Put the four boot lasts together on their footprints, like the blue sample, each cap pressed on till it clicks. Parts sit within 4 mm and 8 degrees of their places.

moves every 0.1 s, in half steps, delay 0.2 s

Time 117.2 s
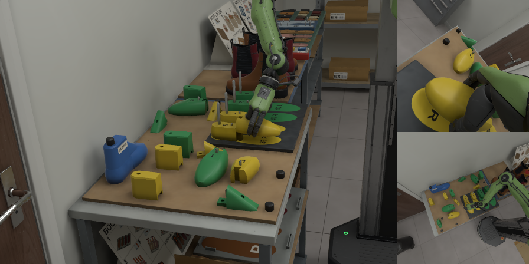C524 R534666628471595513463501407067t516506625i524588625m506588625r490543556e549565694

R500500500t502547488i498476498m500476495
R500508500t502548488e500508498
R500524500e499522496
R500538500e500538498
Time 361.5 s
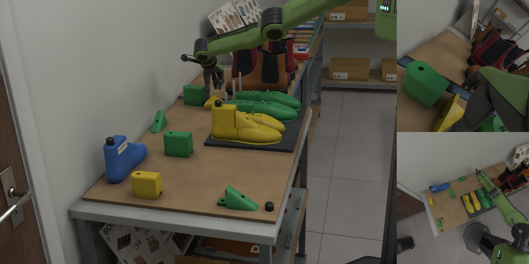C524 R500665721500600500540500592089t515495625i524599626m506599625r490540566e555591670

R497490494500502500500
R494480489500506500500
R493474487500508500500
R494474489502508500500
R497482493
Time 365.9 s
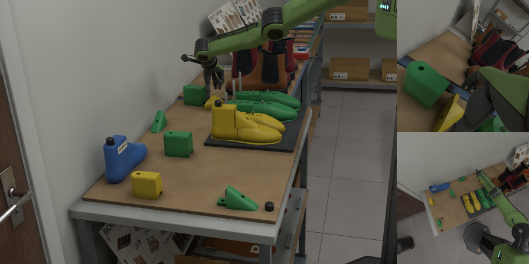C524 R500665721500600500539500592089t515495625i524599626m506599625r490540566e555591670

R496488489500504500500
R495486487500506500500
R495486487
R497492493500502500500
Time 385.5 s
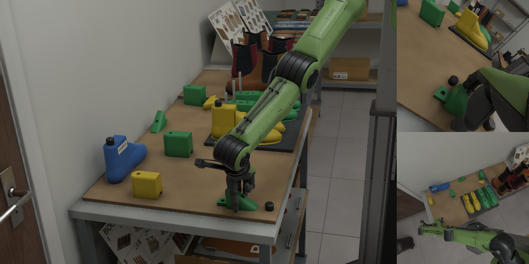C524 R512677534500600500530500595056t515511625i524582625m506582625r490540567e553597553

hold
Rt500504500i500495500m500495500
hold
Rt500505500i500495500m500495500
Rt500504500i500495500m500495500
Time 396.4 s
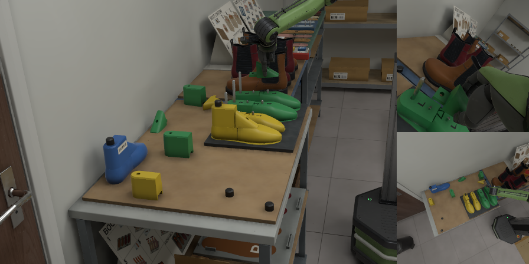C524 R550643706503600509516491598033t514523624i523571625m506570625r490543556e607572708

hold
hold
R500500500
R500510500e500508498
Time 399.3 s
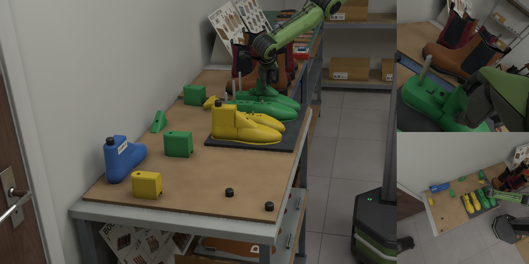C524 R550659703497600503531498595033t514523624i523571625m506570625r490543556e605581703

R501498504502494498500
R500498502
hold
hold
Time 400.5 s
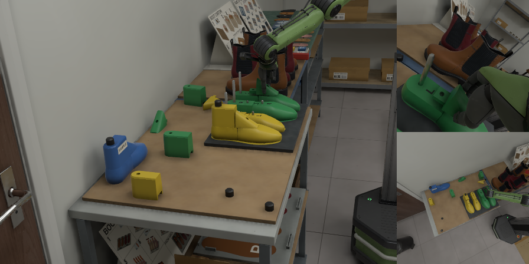C524 R550659704498600505525495597033t515523624i523571625m506570625r490543556e606584705

R503498504500498500500
hold
hold
hold
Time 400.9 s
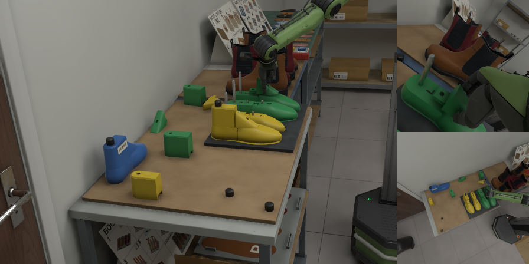C524 R550659704499600505524495597033t515523624i523571625m506570625r490543556e606583705

R502502498498506502500
R501504496497510505500
R501504496
hold
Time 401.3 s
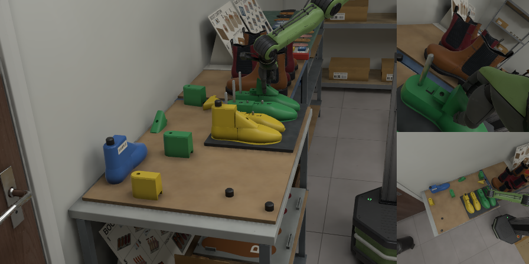C524 R550660704497600504528497596033t515523624i523571625m506570625r490543556e606581704

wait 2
Rt502524493i499487497m500488496
Rt501500500i500499500m500499500
Rt500499500i500502500m500501500
Rt500498500i500503500m500503500
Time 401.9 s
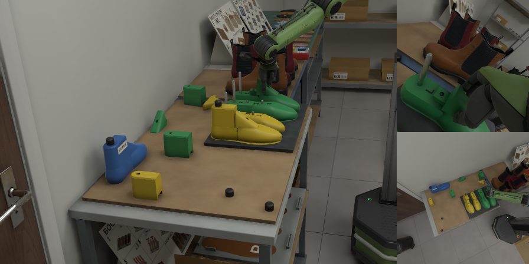C524 R550660704497600504528497596034t515522624i523571625m506570625r490543556e606581703

Rt500498500i500503500m500503500
Rt500492499i500507500m500507500r500499502
Rt500490500i500510500m500509500r500499505
Rt500493500i500506500m500506500r500499505
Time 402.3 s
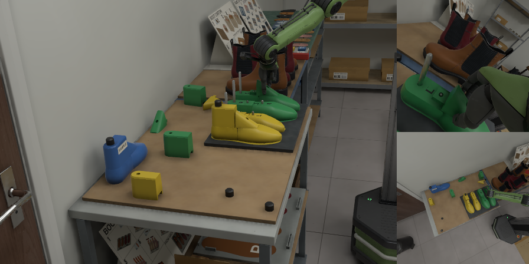C524 R550660703497600504528497596040t515519625i523575625m506574626r490543556e606581703

Rt500498500i500501500m500503500r500499506
Rr500499505
Rr500499504
hold
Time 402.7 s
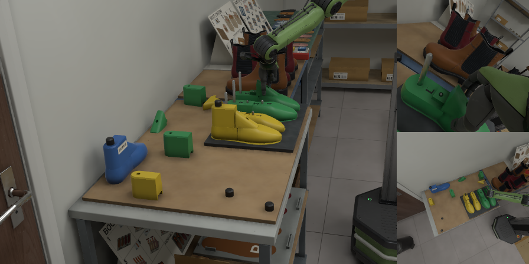C524 R550660703497600504528497596055t515511624i523582625m506581626r490541563e606581703

hold
R502496500
R502482500e500486500
R500464500e500466500
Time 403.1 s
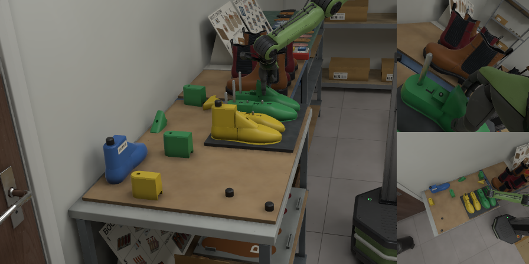C524 R550660703497600504528497596055t515512624i523581625m506582626r490540566e606581703

R500450500e498452500
R502446500e498452500
R502448500e500452500
R502456502e500454498
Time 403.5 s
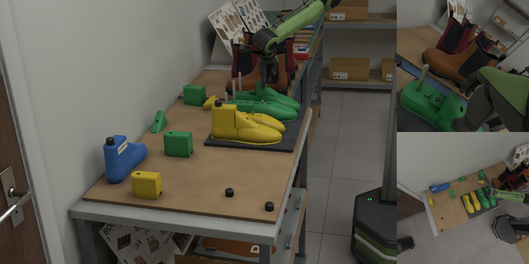C524 R550650703497600504528497596055t515512624i523581625m506582626r490540566e606573704

R502472502e500464498
hold
hold
hold
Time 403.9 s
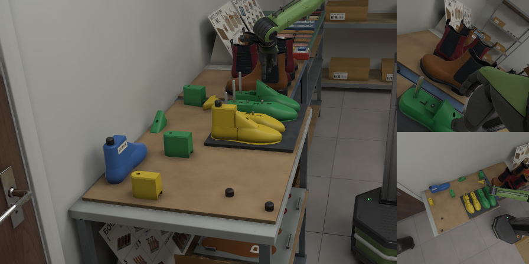C524 R551644703497600504528497596055t515512624i523581625m506582626r490540566e606565703

hold
hold
R494498491498490500500t500498500i500502500m500502500
R486496480496478499500
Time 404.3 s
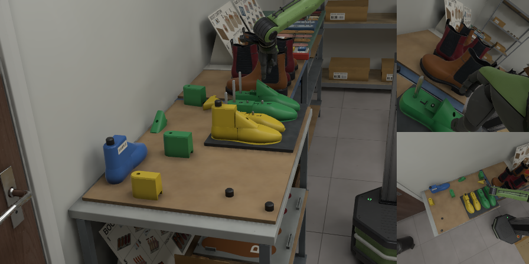C524 R550644703497600504528497596055t515512624i523581625m506582626r490540566e606566703

R482496471493470497500
R479496467491466498500
R479496467492462500500
R482494469494462499500
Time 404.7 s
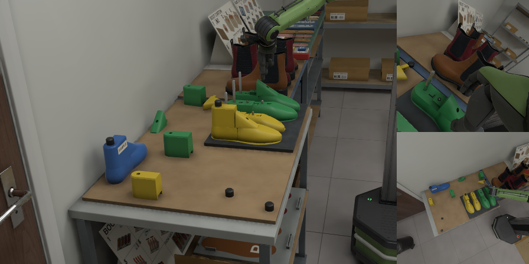C524 R547643698498600499509501600058t515510624i523583625m506583626r490540566e607569705

R486492470496462499500
R488492472496462501500
R489494474496462503500
R490494478498462502500
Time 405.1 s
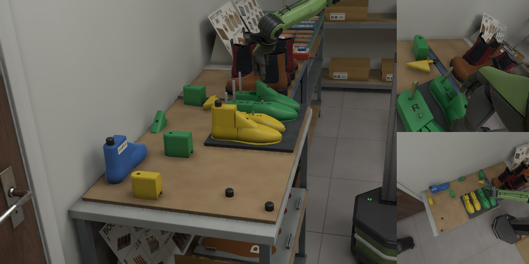C524 R544642692499600495481505598058t515510624i523583625m506583626r490540566e609574709

R493492483500462502500
R493492487503462504500
R495494493503462504500
R495494497505462505500
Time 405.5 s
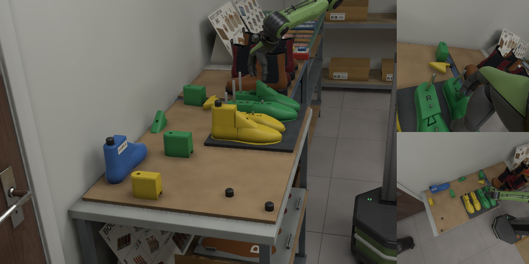C524 R542640688499600495455504589058t515510624i523583625m506583626r490540566e610579716

R496494503505464507500
R496494511508464509500
R498494519508464511500
R496496523510466510500
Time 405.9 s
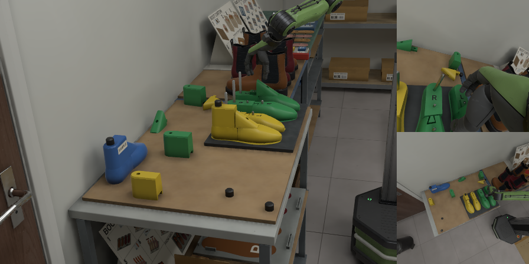C524 R541639689496600498432498573058t515510624i523583625m506583626r490540566e612583725

R498496531511466512500
R497494535511466514500
R497494539513466514500
R496494542513468514500
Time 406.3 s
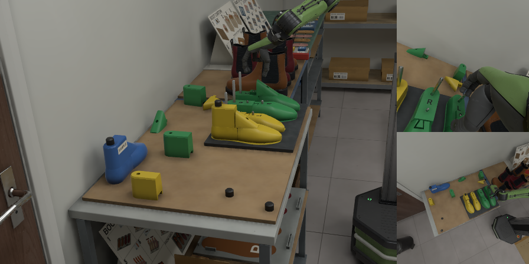C524 R540638695486599504417486553058t515510624i523583625m506583626r490540566e612584740

R498494543513468514500
R498494543512466512500
R499494539512466512500
R501494536510466510500
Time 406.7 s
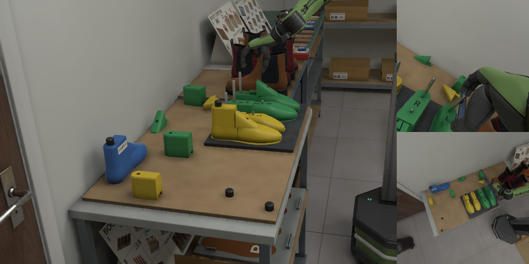C524 R539637704475597508408474530058t515510624i523583625m506583626r490540566e611579756

R504494530510464508500
R505496526509464504500
R508500519508464500500
R509502515510464498500
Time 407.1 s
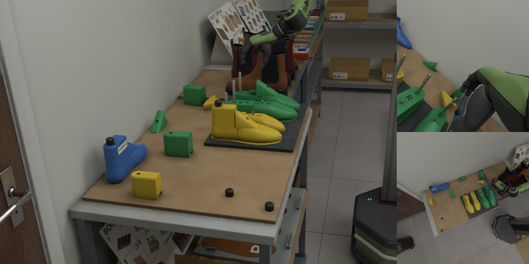C524 R539635711468594508406467503058t515510624i523583625m506583626r490540566e607567768

R508504509509462496500
R509506504507464493500
R510508500506464491500
R509508496508464488500
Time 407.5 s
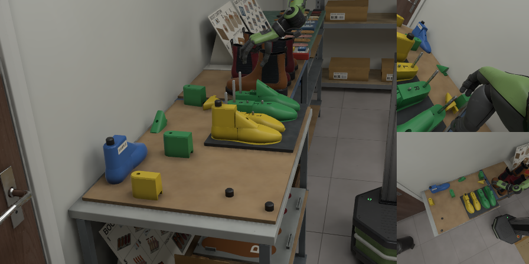C524 R541636713469595505408471476058t515510624i523583625m506583626r490540566e602553772

R507506493508464488500
R504504489508466486500
R501500485508466486500
R498496480509466486500
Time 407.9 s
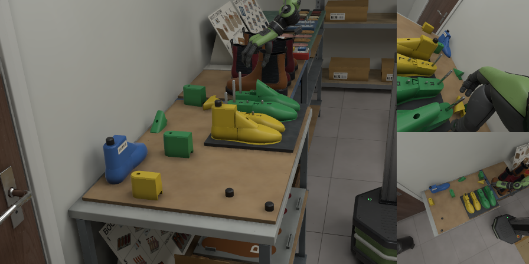C524 R542637711476597504415481451058t515510624i523583625m506583626r490540566e597542768

R493490477508464488500
R488484472508464488500
R484476471506464491500
R481468467507464493500
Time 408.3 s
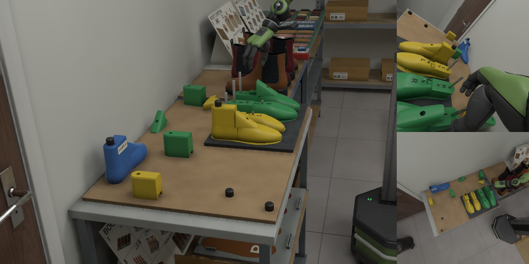C524 R542636707484599504429491430058t515510624i523583625m506583626r490540566e593534760

R479460463507462493500
R476452460505462495500
R474444458504462497500
R474434458502462500500
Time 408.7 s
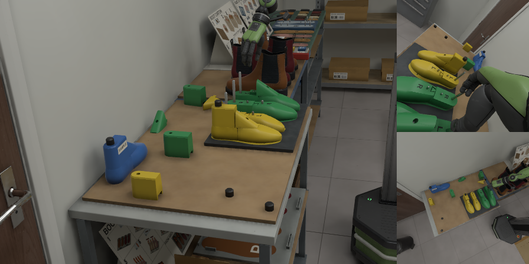C524 R537628699488599505451498413058t515510624i523583625m506583626r490540566e591527751

R474426460502462502500
R474420462502462502500
R476414462501462504500
R479412465501464504500
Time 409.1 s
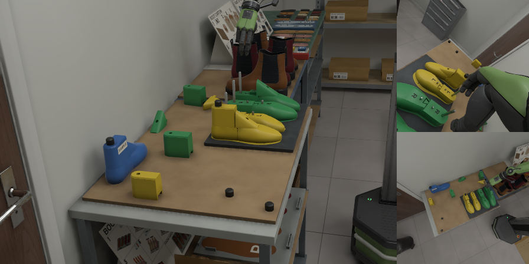C524 R531613691486599503477500403058t515510624i523583625m506583626r490540566e590521744

R487428474501472504500
R493452485500482502500
R498476492498492502500
hold
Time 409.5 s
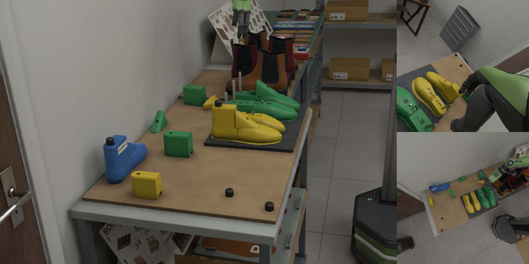C524 R528597685483599500498500400058t515510624i523583625m506583626r490540566e590516739

R500500502500500500500
R500500502
hold
hold
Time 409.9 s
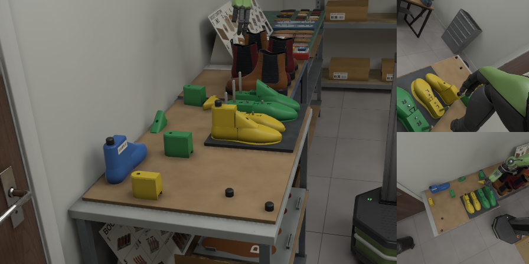C524 R528597685483599500499500400058t515510624i523583625m506583626r490540566e590516739

hold
R502500500
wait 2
B500500499
B500500489
B500500472
R499500504 B500500453
